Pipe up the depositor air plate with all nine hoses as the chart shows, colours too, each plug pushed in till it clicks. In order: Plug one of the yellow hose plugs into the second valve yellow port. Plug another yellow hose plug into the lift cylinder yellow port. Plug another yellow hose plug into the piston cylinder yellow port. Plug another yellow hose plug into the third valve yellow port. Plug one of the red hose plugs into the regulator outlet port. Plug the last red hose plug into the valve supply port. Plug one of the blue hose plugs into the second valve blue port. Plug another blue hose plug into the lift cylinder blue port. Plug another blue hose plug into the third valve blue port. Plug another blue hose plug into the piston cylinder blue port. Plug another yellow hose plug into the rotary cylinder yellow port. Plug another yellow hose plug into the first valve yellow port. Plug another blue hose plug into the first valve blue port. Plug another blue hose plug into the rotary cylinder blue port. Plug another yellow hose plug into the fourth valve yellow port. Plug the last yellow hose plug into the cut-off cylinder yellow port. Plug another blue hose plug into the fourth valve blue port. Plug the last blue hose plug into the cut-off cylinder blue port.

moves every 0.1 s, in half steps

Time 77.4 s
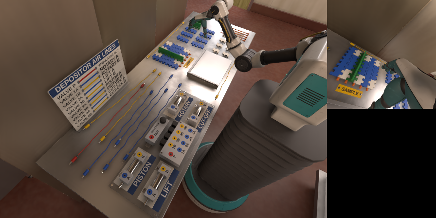C554 R562654510500600500423500564096t515488623i521606624m504606625r487607622l472604602e621651444

R500496497
Rm500498500
Ri498500500m500481499r500489501l500498501
Ri496500500m500456485r500458494l502476507
Ri495500500m502446462r502437467l506446496
Rm502461457r503451448l507440468
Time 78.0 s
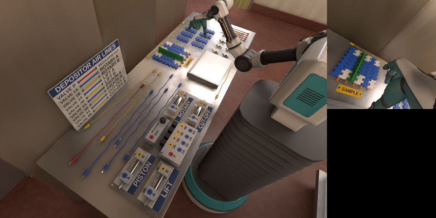C554 R562654510500600500423500564076t515488623i517605624m505552598r489548601l476560605e621651444

Ri498500500m502484471r502479458l505464455
Rl501490466
Rm500499494l500501485
Rt500501500i500499500m500500495r500501495
R503498497502500499500t500512501i500489501l501501497
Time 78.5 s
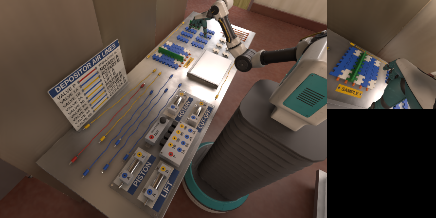C554 R562654510500600500423500564070t515489623i515604624m506544575r490540568l479539561e621651444

R504500499504500499500t500515501i500487501
R504500499t500513498i500485494l500500499
Rt500511492i500486486
Rt501512484i501487484
Rt501510485i501490489
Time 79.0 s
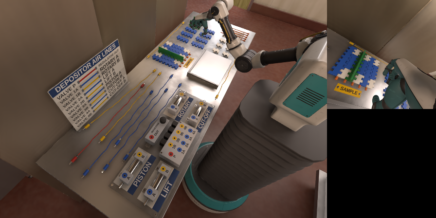C554 R563655510500600502423499564033t516513613i516578610m506544574r490540566l478539560e621652444

Rt500511490i501490496
Rt500511496i501490499
Rt501511499i501495500
R502494496t501506500i500498500
R502494493t500502499i501493498m500500499r500500499l501500499
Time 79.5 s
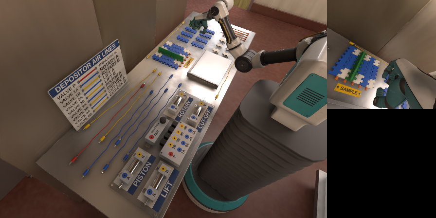C554 R563655510501600501423499564014t517527606i517568608m506544574r490540566l478539559e621652444

Rt500499500i500497500m501500500r500500501l501500500
Rt500501500m500500501r500500501
R500496497t501504499i501496499m500500499r500500499
Rt501513495i502488494m500500497r500500497l500500498
Rt500500501i499502501m500500501r500501500l499500500 E499500
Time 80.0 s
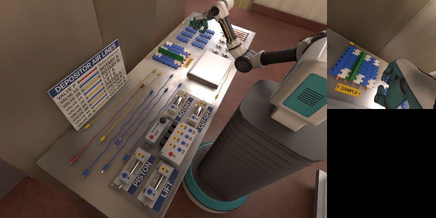C554 R563655510501600501423499564001t518534603i519557604m506543572r490540565l479539558e621652444

Rt500496502i499506503m500500502r500500501l500500501 E484500
E455499
E423498
Ri500501500 E400497
E398497
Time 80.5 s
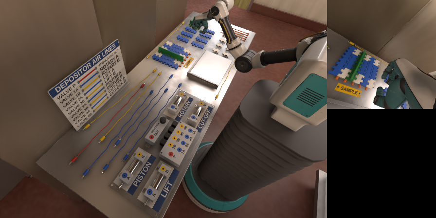C554 R563655510501600501423499564011t518528606i518565608m506544574r490540566l479539560e621652444

E417497
E449498
hold
hold
hold
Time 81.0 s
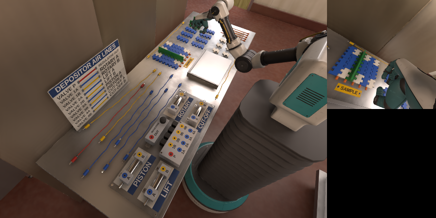C554 R563655510501600501423499564012t518528606i518566608m506544574r490540566l479539560e621652444

hold
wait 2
B500501501
B500503507
B500506517
B500511528
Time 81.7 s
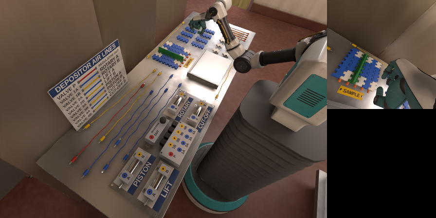C554 R558655506500600501421499562012t518528606i518566608m506544574r490540566l479539560e619652442

B500515538
B500519548
B500522557
B500526565
B499528571
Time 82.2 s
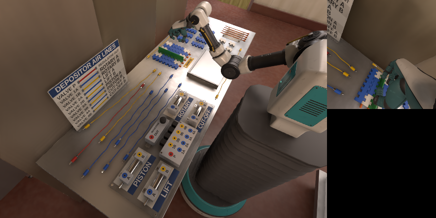C554 R525655480500600501411499545012t518528606i518566608m506544574r490540566l479539560e599652430

B499530577
B499531581
B499533584
B498534585
B498533585
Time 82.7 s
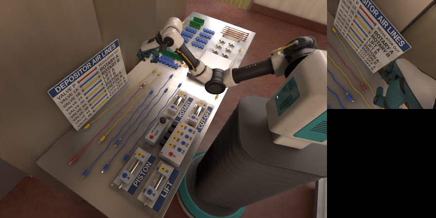C554 R487655428500600502402500518012t518528606i518566608m506544574r490540566l479539560e573652403

B499533584
B499532581
B499531577
B499528572
B499525566
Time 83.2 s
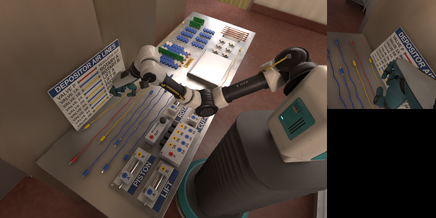C554 R468655377499600502400500492012t518528606i518566608m506544574r490540566l479539560e556652370

B500522557
B500519550
R502496499 B500515540
B500512529
B500508519
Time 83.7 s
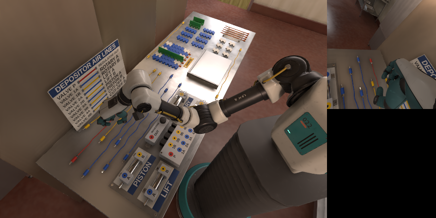C554 R463654340499600501403500475012t518528606i518566608m506544574r490540566l479539560e550652349

B500504509
hold
hold
hold
hold
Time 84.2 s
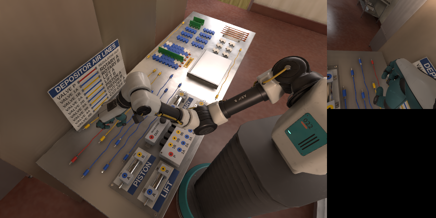C554 R462655338499600501403499474012t518528606i518566608m506544574r490540566l479539560e550652347

hold
R511502522
R522510552502502499500
R533520586506506500500
R538526603512510498500
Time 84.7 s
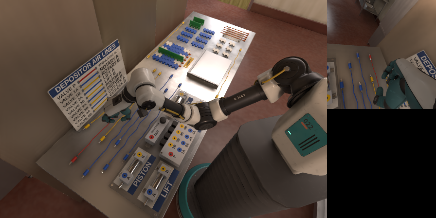C554 R466657349499600504403500477012t518528606i518566608m506544574r490540566l479539560e552655355

R542530615516514497500
R544530616520516496500
R544530616522518497500
R544530616524520497500
R545530618526522496500
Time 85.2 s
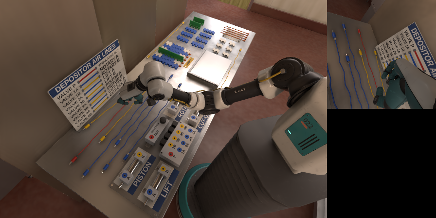C554 R476665377503598520401505491012t518528606i518566608m506544574r490540566l479539560e562661377

R545530618526522496500
R545530618528524496500
R543532621528524496500
R543532619530524497500
R543532619530524497500
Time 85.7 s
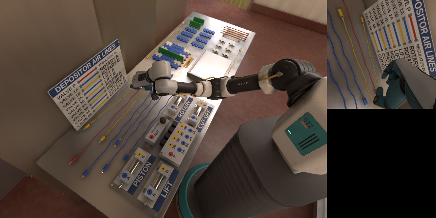C554 R487673407512591540401508512012t518528606i518566608m506544574r490540566l479539560e575659397

R543532619530526497500
R543532619530526495500
R541532619528524496500
R541532619528522496500
R541532621526522496500
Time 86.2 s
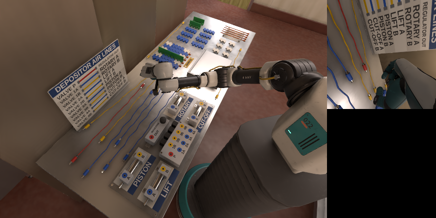C554 R497681436525579556406506533012t518528606i518566608m506544574r490540566l479539560e585653411

R543534621526522496500
R541532619524520497500
R542534617522518497500
R537538608518514499500
R533546592515512500500
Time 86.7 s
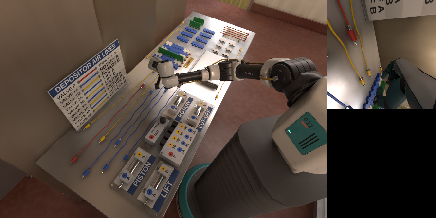C554 R506690464536568564412502548012t518528606i518566608m506544574r490540566l479539560e591648419

R521552556510506499500
R510556526506504500500
R502540501
hold
hold
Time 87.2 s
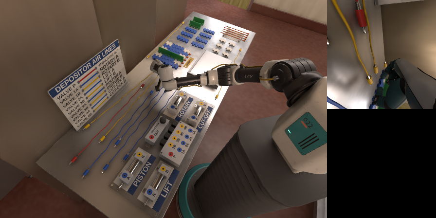C554 R508699470537566565413500550012t518528606i518566608m506544574r490540566l479539560e590652414

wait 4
R499496498
R498496499
hold
hold
hold
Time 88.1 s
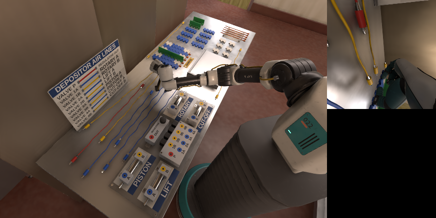C554 R508699470537566565413500550012t518528606i518566608m506544574r490540566l479539560e589652414

R496518489502498499500
R490538482501496498500
R490546482
R493536492500498500500
R504520507
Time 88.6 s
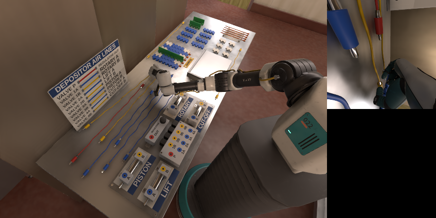C554 R506708468537565566413501549012t518528606i518566608m506544574r490540566l479539560e587657408

R514506517
R513500515
R508504506
R504504499
hold
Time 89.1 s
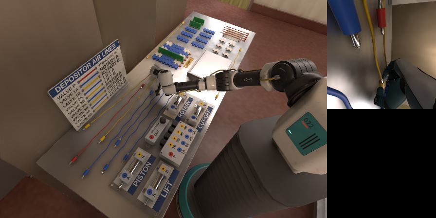C554 R508708470536565566412500548011t517529606i517566608m506544574r490540566l479539560e588656409

hold
R502504499
hold
hold
Rt501500501
Rt501504501i501495501
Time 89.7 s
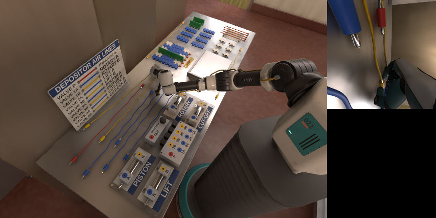C554 R508708470536565566412500548011t517528606i518566607m506544574r490540566l479539560e588656409

hold
Rt501504500
Ri501494500
Rt500502500
Rt500498500i500494500
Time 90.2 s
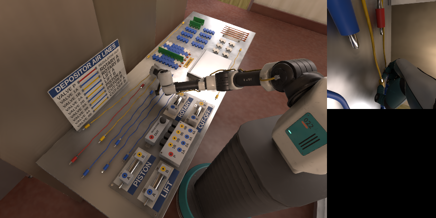C554 R508708470536565567412499548004t517533606i518560608m506544574r490540566l479539560e587656409

Rt500497500i500497500
Rt501502498i501497498m500500499r500500499l500500499
Rt501507497i501493496m500500497r500500497l500500497
Rt501510496i502491495l501500497
R505498496m500500497r500500497l501501497
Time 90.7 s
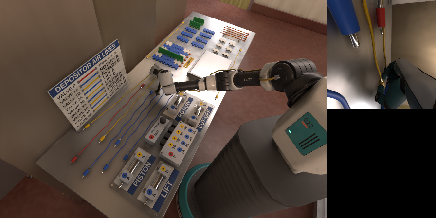C554 R508708471536565566412500548003t517533605i518559607m506544572r490540564l479539558e587656409

R505490496m500500497r500500497l501501497
R503472497m500500497r500500497
R499446498498500499500t501506497i501492496m500500497r500500497l500500498
R480426496494498500500t500503499i500495498m500500497r500501497l500500498
R448418493484496501500t500502499i500496498m500500497l500500498
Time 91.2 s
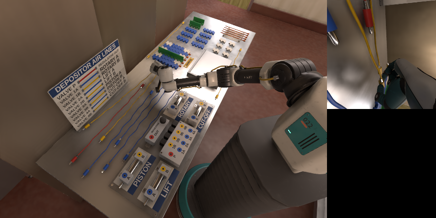C554 R507701470536567565412501548002t518534606i518559608m507544567r490540559l479540553e589653414

R428428470475492501500m500500497r500501498l500501498
R431444431467490502500
R457464394463486501500m500501498r499501499l500501499
R480472374458484500500
R502478370454480500500t500504498i501495498r500502499
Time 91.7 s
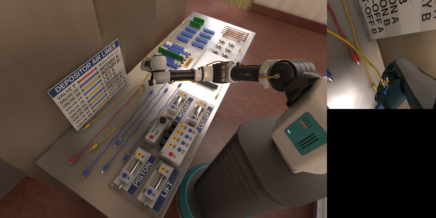C554 R494690453530582549408511538003t518534606i518559608m507545564r490542557l478541551e582648415

R510480369452478500500i501494497
R514482368448476499500t500506497i501493496r500501499
R513484366445472498500i501492496
R511484367443470499500t501508496
R510486369443468499500i502491495l500501500
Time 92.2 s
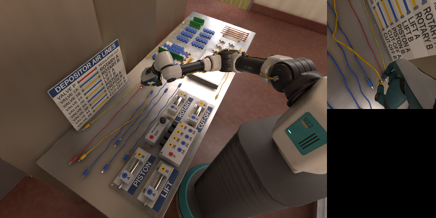C554 R496687421524595518403522510003t518534606i518558608m507545563r490543556l478541551e588636426

R510484369443466499500
R511484367443464499500t500508496m500500499
R514484368443464499500
R516484368445466498500
R523486371447466497500
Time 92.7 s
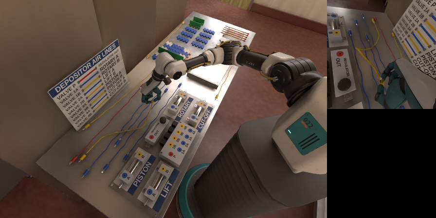C554 R499684390525595482406520473003t518534606i519558608m507545562r490543556l478542551e587631429

R535486374449466497500
R551488382451468496500
R570488388453470496500
R585492403459474496500
R594496412463476497500
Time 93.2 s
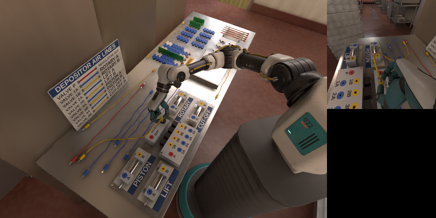C554 R510681364535584458416508446003t518534606i519558608m507545562r490543556l478542551e589634428

R589512429470482497500
R571534445478488496500
R546548465486492496500
R521550481t500505498i501494497
R506538494t500504498i501495497
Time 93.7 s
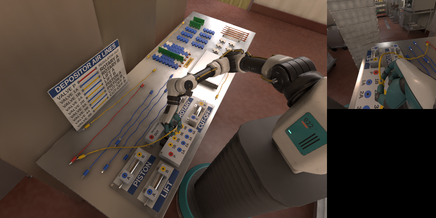C554 R527687350542574447423498436003t518534606i519558608m507545562r490543556l478542551e596640425

Rt500503498i500496498
R499506498m500500501
R499498498
Rl501499500
hold
